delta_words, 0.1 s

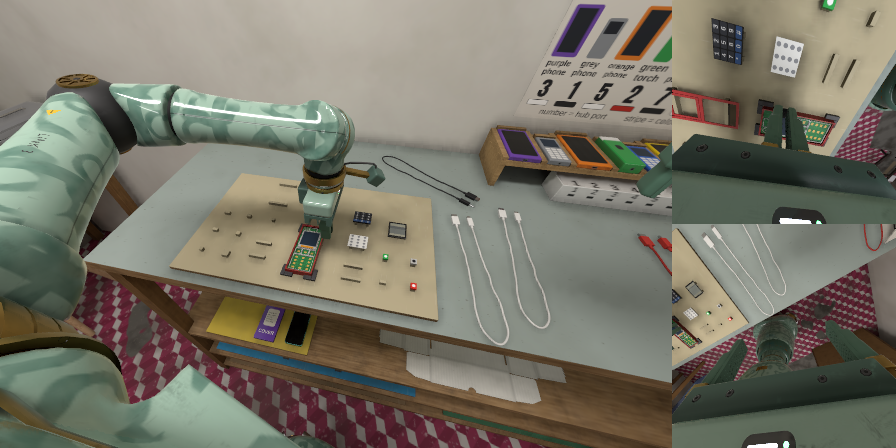R 341 141 156, 0 100 0, 88 0 -47, 110. L -19 386 344, 0 100 0, -21 0 -98, 7. Base. Head 28 47. Camera 438, 0 73 68, 100 0 0

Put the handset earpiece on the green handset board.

R right 0 L left 25 down 7 away 23 tipaway 0 open 1 B500500500 E500500
